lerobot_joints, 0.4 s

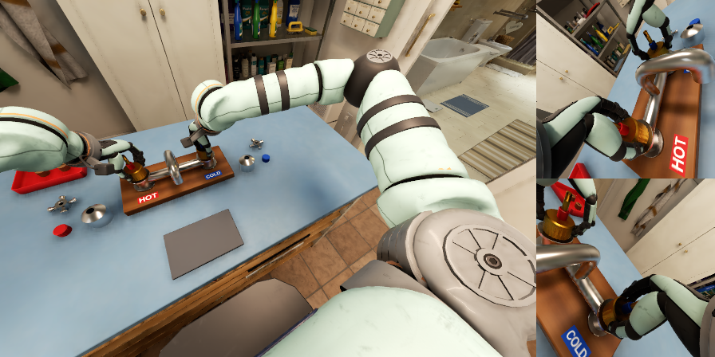R joints 100 56 -87 107 81 -71 91, 559 -94 90, -1 0 -100, 98 21 -1, 35, tips 12 15 104, 20 63 105, 5 63 105. L joints 105 58 -96 104 87 -50 59, 559 86 88, 0 1 -100, -84 55 1, 35, tips 13 -15 104, 20 -63 105, 5 -62 105. Torso joints 212. Base. Camera 150 -41 466, 49 -36 -79, -49 -87 8
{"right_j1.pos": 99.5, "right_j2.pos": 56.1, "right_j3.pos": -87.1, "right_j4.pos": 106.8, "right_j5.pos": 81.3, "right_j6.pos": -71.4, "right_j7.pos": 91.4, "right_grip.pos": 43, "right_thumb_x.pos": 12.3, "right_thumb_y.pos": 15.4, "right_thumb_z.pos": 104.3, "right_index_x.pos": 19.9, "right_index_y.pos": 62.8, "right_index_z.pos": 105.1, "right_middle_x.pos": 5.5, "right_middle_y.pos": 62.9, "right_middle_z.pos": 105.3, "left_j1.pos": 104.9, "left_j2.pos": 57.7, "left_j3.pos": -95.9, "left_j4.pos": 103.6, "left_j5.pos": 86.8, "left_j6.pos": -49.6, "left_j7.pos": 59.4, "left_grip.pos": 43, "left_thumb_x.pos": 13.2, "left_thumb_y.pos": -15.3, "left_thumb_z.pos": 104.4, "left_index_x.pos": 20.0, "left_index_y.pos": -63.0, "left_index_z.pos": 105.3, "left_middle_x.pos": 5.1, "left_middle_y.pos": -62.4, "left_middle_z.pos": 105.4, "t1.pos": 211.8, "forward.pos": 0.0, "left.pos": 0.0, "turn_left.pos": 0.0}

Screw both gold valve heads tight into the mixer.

{"right_j1.pos": 110.7, "right_j2.pos": 42.0, "right_j3.pos": -98.1, "right_j4.pos": 98.0, "right_j5.pos": 101.5, "right_j6.pos": -101.8, "right_j7.pos": 149.0, "right_grip.pos": 25, "right_thumb_x.pos": 14.0, "right_thumb_y.pos": 30.0, "right_thumb_z.pos": 101.4, "right_index_x.pos": 18.9, "right_index_y.pos": 54.3, "right_index_z.pos": 103.5, "right_middle_x.pos": 4.8, "right_middle_y.pos": 55.2, "right_middle_z.pos": 103.3, "left_j1.pos": 90.2, "left_j2.pos": 53.5, "left_j3.pos": -75.9, "left_j4.pos": 84.3, "left_j5.pos": 132.5, "left_j6.pos": -64.1, "left_j7.pos": -21.6, "left_grip.pos": 25, "left_thumb_x.pos": 13.6, "left_thumb_y.pos": -30.1, "left_thumb_z.pos": 101.5, "left_index_x.pos": 19.0, "left_index_y.pos": -53.5, "left_index_z.pos": 104.4, "left_middle_x.pos": 5.1, "left_middle_y.pos": -54.4, "left_middle_z.pos": 103.3, "t1.pos": 211.7, "forward.pos": -0.2, "left.pos": 0.0, "turn_left.pos": 0.0}
